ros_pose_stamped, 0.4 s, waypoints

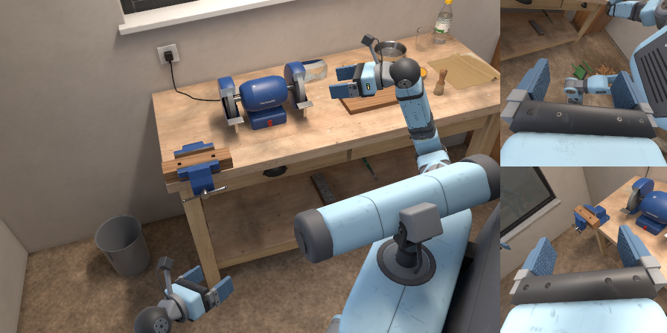R 391 -467 441, 94 24 -26, 22 -97 -11, 94. L 454 113 235, -17 -95 -26, -93 7 36, 94. Camera 32 488 1123, 42 -58 -70, -86 -51 -9
right_pose: {position: {x: 0.3911, y: -0.4672, z: 0.4412}, orientation: {x: -0.791, y: -0.054, z: -0.599, w: 0.112}}
right_gripper: {position: 0.0940}
left_pose: {position: {x: 0.4537, y: 0.1129, z: 0.2347}, orientation: {x: 0.615, y: -0.500, z: 0.298, w: 0.533}}
left_gripper: {position: 0.0940}

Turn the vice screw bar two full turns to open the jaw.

right_pose: {position: {x: 0.4362, y: -0.4554, z: 0.4098}, orientation: {x: -0.814, y: -0.094, z: -0.563, w: 0.109}}
right_gripper: {position: 0.0820}
left_pose: {position: {x: 0.4865, y: 0.0774, z: 0.2163}, orientation: {x: 0.622, y: -0.487, z: 0.334, w: 0.514}}
left_gripper: {position: 0.0540}
